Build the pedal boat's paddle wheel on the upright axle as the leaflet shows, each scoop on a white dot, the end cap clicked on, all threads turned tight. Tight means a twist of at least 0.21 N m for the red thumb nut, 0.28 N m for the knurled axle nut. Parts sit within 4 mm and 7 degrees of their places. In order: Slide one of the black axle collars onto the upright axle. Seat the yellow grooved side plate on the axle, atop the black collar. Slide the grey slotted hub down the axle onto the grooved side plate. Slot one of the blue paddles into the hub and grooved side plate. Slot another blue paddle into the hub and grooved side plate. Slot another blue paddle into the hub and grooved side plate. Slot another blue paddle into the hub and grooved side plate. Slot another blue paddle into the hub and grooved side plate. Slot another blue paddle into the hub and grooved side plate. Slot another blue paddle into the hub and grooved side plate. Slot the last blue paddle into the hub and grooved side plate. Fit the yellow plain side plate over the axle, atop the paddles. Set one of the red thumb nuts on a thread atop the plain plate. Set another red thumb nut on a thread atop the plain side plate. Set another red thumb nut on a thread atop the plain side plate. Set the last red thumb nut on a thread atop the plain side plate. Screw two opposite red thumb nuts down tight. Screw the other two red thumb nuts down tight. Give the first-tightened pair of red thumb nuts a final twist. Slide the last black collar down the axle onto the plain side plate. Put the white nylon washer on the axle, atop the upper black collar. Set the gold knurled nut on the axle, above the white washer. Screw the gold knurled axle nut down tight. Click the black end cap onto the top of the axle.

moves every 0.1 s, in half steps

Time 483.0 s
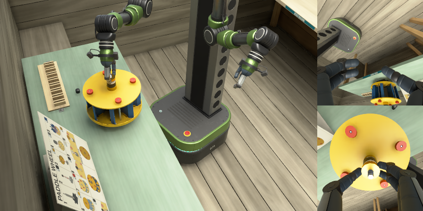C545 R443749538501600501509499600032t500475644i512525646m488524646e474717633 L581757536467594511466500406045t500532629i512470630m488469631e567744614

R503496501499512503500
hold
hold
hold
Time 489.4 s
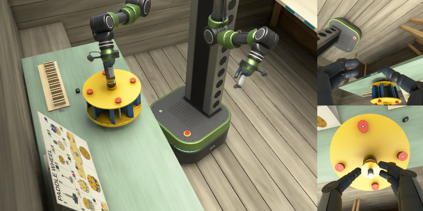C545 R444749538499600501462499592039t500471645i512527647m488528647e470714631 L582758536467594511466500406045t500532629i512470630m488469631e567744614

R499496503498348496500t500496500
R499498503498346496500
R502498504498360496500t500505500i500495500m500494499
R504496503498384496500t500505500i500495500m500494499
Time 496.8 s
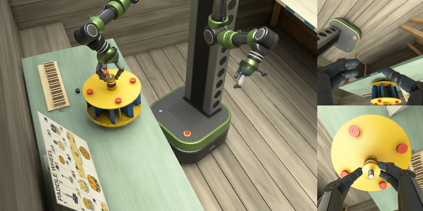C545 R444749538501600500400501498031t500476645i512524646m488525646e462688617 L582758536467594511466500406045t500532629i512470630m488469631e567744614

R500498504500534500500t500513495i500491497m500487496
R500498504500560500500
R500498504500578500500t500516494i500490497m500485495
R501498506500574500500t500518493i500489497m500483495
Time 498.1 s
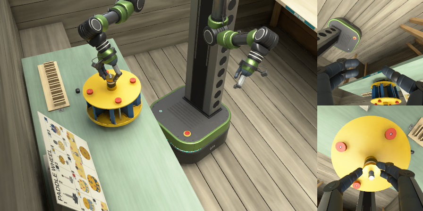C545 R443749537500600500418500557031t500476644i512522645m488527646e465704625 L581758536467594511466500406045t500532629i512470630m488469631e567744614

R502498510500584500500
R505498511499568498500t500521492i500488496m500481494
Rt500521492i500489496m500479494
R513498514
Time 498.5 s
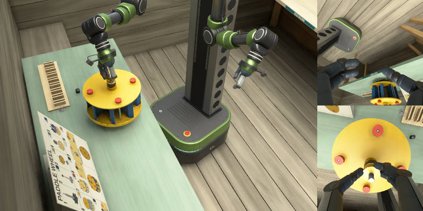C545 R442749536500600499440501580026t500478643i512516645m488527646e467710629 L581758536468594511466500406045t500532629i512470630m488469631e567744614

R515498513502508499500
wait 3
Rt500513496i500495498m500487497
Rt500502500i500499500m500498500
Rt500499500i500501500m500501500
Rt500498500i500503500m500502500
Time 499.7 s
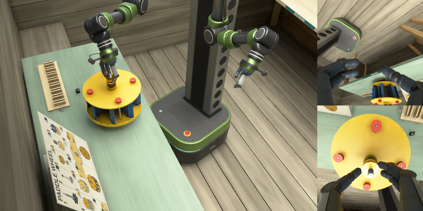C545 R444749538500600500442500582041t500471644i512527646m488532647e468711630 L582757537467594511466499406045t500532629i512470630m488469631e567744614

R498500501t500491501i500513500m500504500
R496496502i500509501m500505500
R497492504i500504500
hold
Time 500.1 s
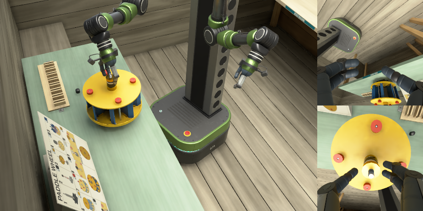C545 R443749538500600500443500582056t500463645i512537646m488535647e468711629 L581758536468594511466500406045t500532629i512470630m488469631e567744614

Ri500499500
hold
hold
hold
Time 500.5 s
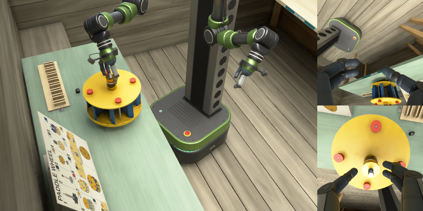C545 R444748538500600500443500582057t500462645i512537646m488536647e468711629 L582757536467594511466500406045t500532629i512470630m488469631e567744614

R499464503t500507500i500494500m500495500
R494434507500502500500t500510500i500489500
R478430519500510500500t500505500i500494500m500495500
R459456535500518500500t500505500i500495500m500495500
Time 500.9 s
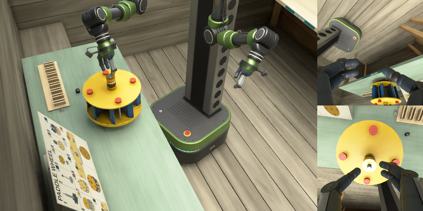C545 R442740539500600500445500583043t500470645i512529646m488531647e467709628 L582758536467594511466500406045t500532629i512470630m488469631e567744614

R436502552500526500500i500497500m500495500
R419536562500532500500t500502500i500499500m500499500
R409558569500538500500t500508498i500494499m500494499
R408566572500540500500t500502500i500498500m500498500
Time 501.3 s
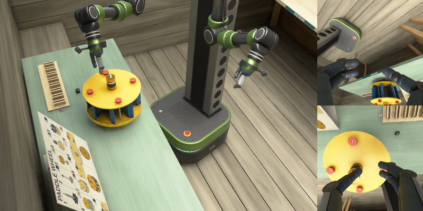C545 R428745548501600500461500592033t500475645i512525646m488526646e463714635 L581757536467594511466500406045t500532629i512470630m488469631e567744614

R408568572500540500500t500506499i500495499m500494499
R408568572501538502500t500497501i500501500m500500501
R408568572501538502500i500502501
R406570573501538502500
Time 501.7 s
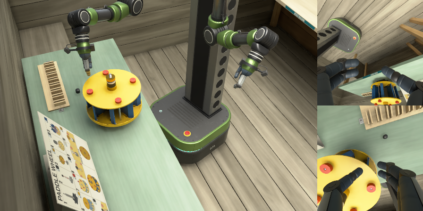C545 R413757560500600500483500599034t500474645i512525646m488525647e460720644 L581757536467594511466500406045t500532629i512470630m488469631e567744613

R408570572498540501500m500501500
R408570572498540501500
R412576570498538501500
R417582563501534502500
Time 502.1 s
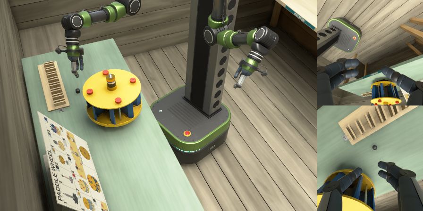C545 R398769571501600500505500600036t500473645i512526647m488526647e457723651 L581757536467594511466500406045t500532629i512470630m488469631e567744613

R439598549501526502500
R462612531501516502500
R483618517
R494608510
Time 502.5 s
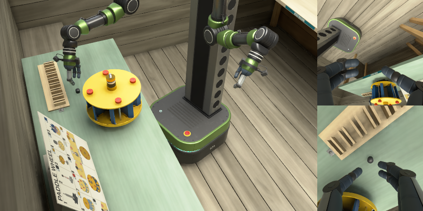C545 R391788576501600500515500599036t500473645i512526647m488526647e455723654 L581757536467594511466500406045t500532629i512470630m488469631e567744613

R500574504
R502538504
hold
hold
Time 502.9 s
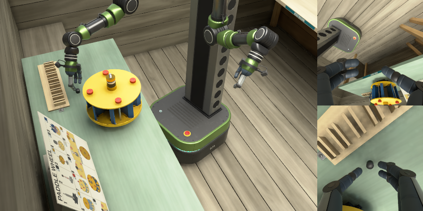C545 R391795576500600500515500599036t500473645i512526647m488526647e454723653 L581757536467594511466500406045t500532629i512470630m488469631e567744613

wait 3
R500498500
R502498499
hold
R502498499
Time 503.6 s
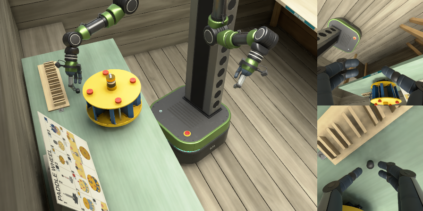C545 R391795576500600500515500599036t500473645i512526647m488526647e454722653 L581757536467594511466500406045t500532629i512470630m488469631e567744613

hold
hold
hold
R501514502
R503528501498502501500
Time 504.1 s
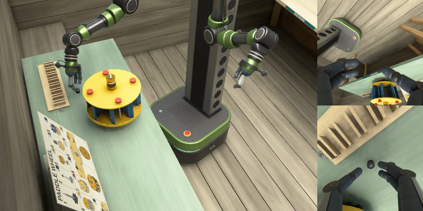C545 R391795576500600500515500599036t500473645i512526647m488526647e454722653 L581757536467594511466500406045t500532629i512470630m488469631e567744613

R503540501
R503542501t500501500i500499500m500499500
R501534502t500504499i500496499m500496499
R501522502500500500500t500501500i500499500m500499500
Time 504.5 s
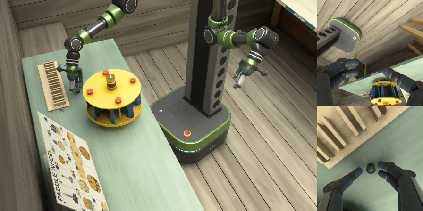C545 R391802576500600500515500599034t500474645i512525647m488525647e453721651 L581757536467594511466500406045t500532629i512470630m488469631e567744613

R501510502t500503499i500497499m500497499
Rt500500501i500500501m500500501
Ri500500501m500499500
Rt500503500i500496500m500496500
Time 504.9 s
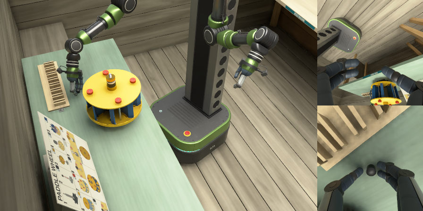C545 R391803576500600500515500599031t500476646i512524647m488524647e452720651 L581757536467594511466500406045t500532629i512470630m488469631e567744613

Rt500505500i500494500m500494500
Rt500505500i500493500
Rt500505500i500494500m500495500
Rt500505500i500494500m500494500
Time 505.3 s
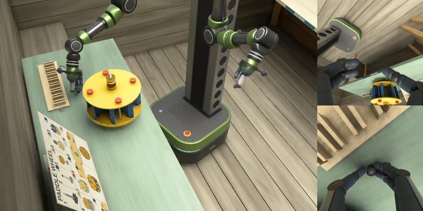C545 R391803576500600500515500599018t500482645i512516647m488517647e452720651 L581757536467594511466500406045t500532629i512470630m488469631e567744613

Rt500505500i500494500m500494500
Rt500505500i500494500m500494500
Rt500503499i500497499m500498499
Rt500507497i500495497m500495497
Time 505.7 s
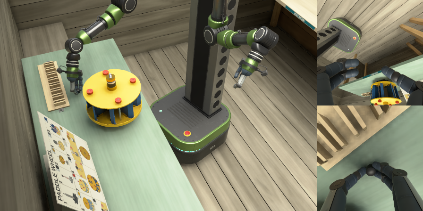C545 R391803576500600500515500599013t500483646i512513648m488515648e452720651 L581757536467594511466500406045t500532629i512470630m488469631e567744613

Rt500511495i500492496m500492496
hold
Rt500511496i500492497m500491497
Rt500510496
hold
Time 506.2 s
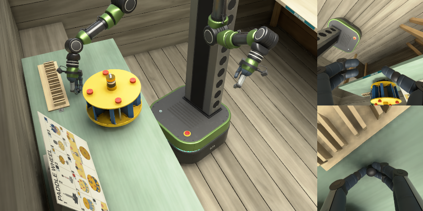C545 R391803576500600500515500599011t500485645i512513647m488514646e452720651 L581757536467594511466500406045t500532629i512470630m488469631e567744613

hold
R501462502
R504424498500498500500
R515390491500492500500
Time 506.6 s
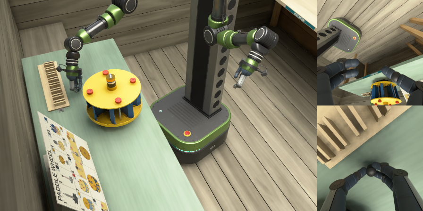C545 R391801576500600500515500599011t500485645i512513647m488515646e454722652 L581757536467594511466500406045t500532629i512470630m488469631e567744613

R531376481500486500500
R548374471500480500500
R559376461500476500500
R569382454502472499500
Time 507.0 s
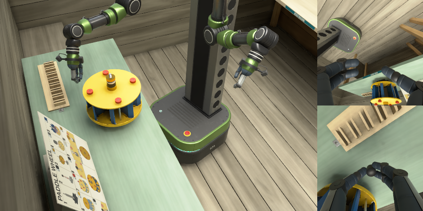C545 R397779571499600499505501600011t500485645i512513647m488515647e458724652 L581757537467594511466500406045t500532629i512470630m488469631e567744613

R572384451502470499500
R575388449502468499500
R576390446502466499500
R580396445501464497500
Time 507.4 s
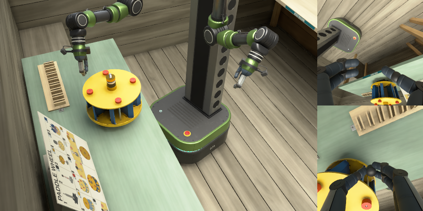C545 R408762564499600500490500600011t500485645i512513647m488515647e460722647 L581757536467594511466500406045t500532629i512470630m488469631e567744613

R585402442501462497500
R592410437500460500500
R596418433500458500500
R602430430500456500500
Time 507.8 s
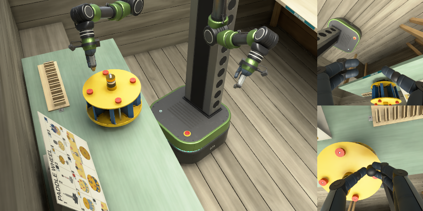C545 R424745552499600500466500594011t500485645i512513647m488515647e462716638 L581757536468594511466500406045t500532629i512470630m488469631e567744613

R604444429502454499500
R597466434502458499500
R580484445500464500500
R553494466499476498500
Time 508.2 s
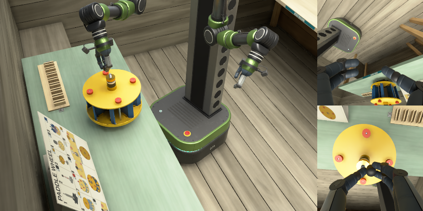C545 R440738540499600501444498583011t500485645i512513647m488515647e466709629 L582758536467594511466500406045t500532629i512470630m488469631e567744614

R526498485
hold
hold
hold
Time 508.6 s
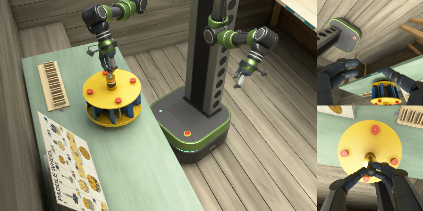C545 R444738538500600501439499580011t500485645i512513647m488515647e467708627 L581757536467594511466500406045t500532629i512470630m488469631e567744614

R501498502
R500500500
R499506498500502500500
R499510498
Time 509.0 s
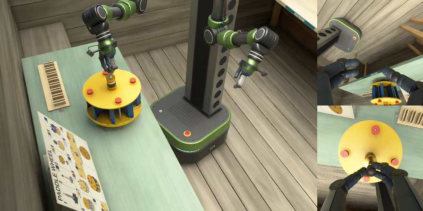C545 R444738538500600501440499580011t500485645i512513647m488515647e467708627 L581757536467594511466500406045t500532629i512470630m488469631e567744614

R500510500
R501506502
hold
hold
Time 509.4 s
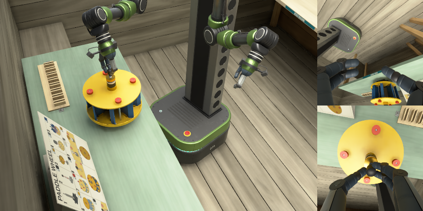C545 R444740537500600501440499580011t500485645i512513647m488515647e467708627 L581757536467594511466500406045t500532629i512470630m488469631e567744614

hold
Rm500490496
hold
R500498504
R498498505
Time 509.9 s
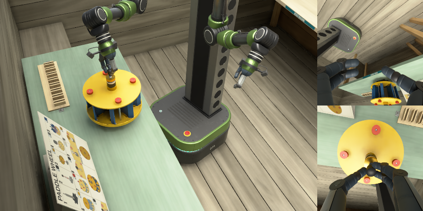C545 R444740537500600501440499580011t500485645i512513647m488514646e467708627 L581757536467594511466500406045t500532629i512470630m488469631e567744614

hold
R500498504
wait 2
R502504504
R502508504
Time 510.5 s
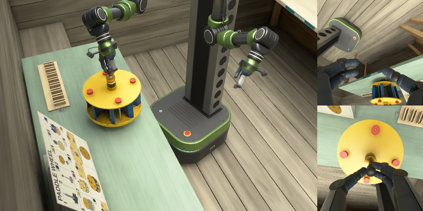C545 R443740538500600501440499580011t500485645i512513647m488514646e467708627 L581757536467594511466500406045t500532629i512470630m488469631e567744614

R502512504
R501512502
hold
hold
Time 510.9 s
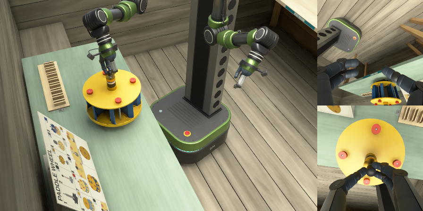C545 R444742538500600501440499580011t500485645i512513647m488514646e467709628 L581757536467594511466500406045t500532629i512470630m488469631e567744614

hold
R500500504
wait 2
R499504503t500515494i500487495m500485494
R501508502t500520490i500483493m500481492
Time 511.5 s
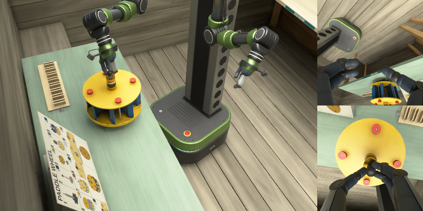C545 R443743538500600501440499580010t500486645i512512646m488514646e467709628 L581757536467594511466500406045t500532629i512470630m488469631e567744614

R502514504t500521490
R502514504
R502514504
R500516504
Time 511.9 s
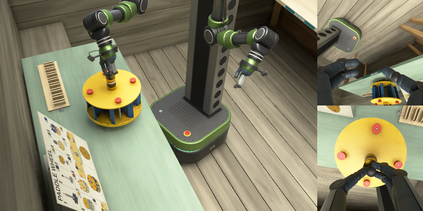C545 R444744537499600501440499580009t500486644i512512646m488514646e468709628 L582757536467594511466500406045t500532629i512470630m488469631e567744614

R500516504
hold
R502514504
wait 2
R502506504
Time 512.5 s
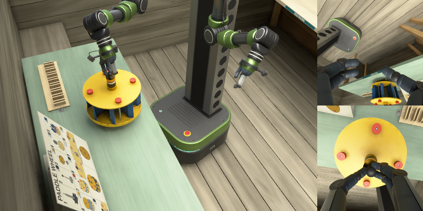C545 R443745538499600500440499580009t500486644i512512646m488514646e467709628 L582757537467594511466500406045t500532629i512470630m488469631e567744614

R502498504
R502494504
R502490504
hold
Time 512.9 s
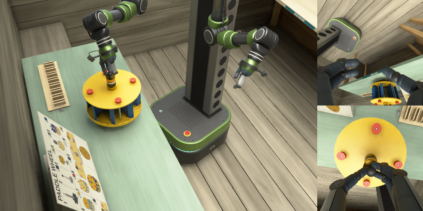C545 R443744537500600501440499580009t500486644i512512646m488514646e468709628 L581758536468594511466500406045t500532629i512470630m488469631e567744613

hold
hold
R502494504t500510496i500491497m500490496
R502496504t500501500i500499500m500499500
Rt500499500i500501500m500501500
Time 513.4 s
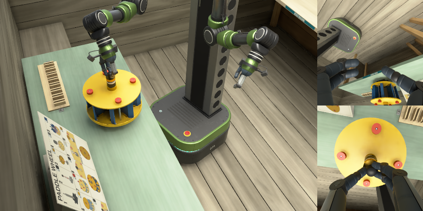C545 R443744537500600501440499580011t500485645i512513647m488514647e468709628 L581757536467594511466500406045t500532629i512470630m488469631e567744614

Rt500498500i500502500m500503500
Rt500497499i500503499m500503499
Rt500494499i500508499m500506499
R500498504t500494500i500509499m500506500
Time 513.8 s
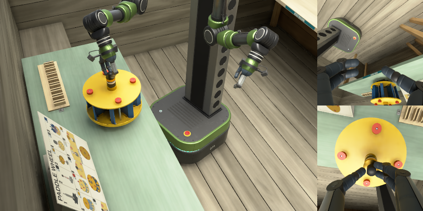C545 R444744537500600501440499580021t500480644i512518646m488519646e468709628 L581757536467594511466500406045t500532629i512470630m488469631e567744614

Rt500496501i500508500
Ri500503500m500501500
Ri500500501
R501490506t500490500i500508500m500509500
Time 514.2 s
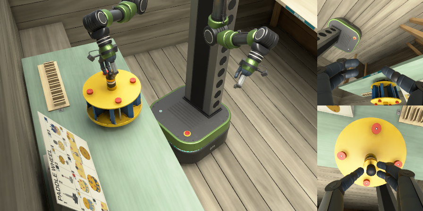C545 R444744538500600501440499580028t500477645i512523647m488522646e467709628 L581757536467594511466500406045t500532629i512470630m488469631e567744614

R503472512t500489500i500510500m500511500
R508456527
R517444550m500505500
R525440572t500498500
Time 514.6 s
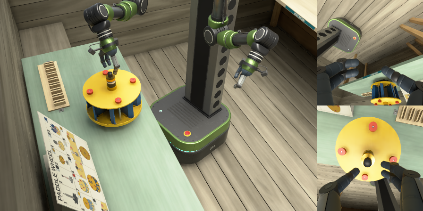C545 R445738541500600501440499580048t500467645i512533647m488532646e468711629 L581758536467594511466500406045t500532629i512470630m488469631e567744614

R532440591
R533444597502500499500
R533450597
R526462578
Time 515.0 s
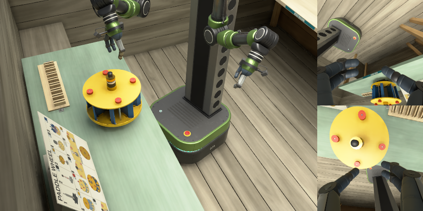C545 R450728557499600500440500580050t500466645i512533646m488533646e470719636 L581757536467594511466500406045t500532629i512470630m488469631e567744614

R517478550
hold
hold
hold
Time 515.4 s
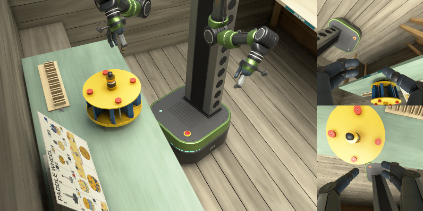C545 R452726561500600501440499580050t500466645i512533646m488533646e471721639 L581757536467594511466500406045t500532629i512470630m488469631e567744613

hold
hold
hold
hold
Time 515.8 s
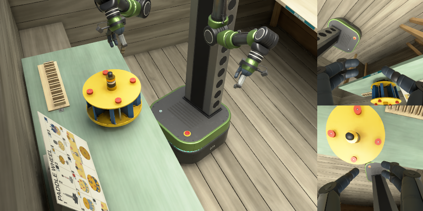C545 R452726561500600501440499580050t500466645i512533646m488533646e471721638 L581757536467594511466500406045t500532629i512470630m488469631e567744613

hold
hold
hold
hold
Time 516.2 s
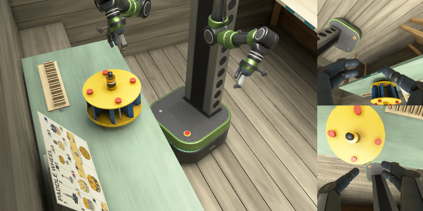C545 R452726561500600501440499580050t500466645i512533646m488533646e471721638 L581757536467594511466500406045t500532629i512470630m488469631e567744614

done
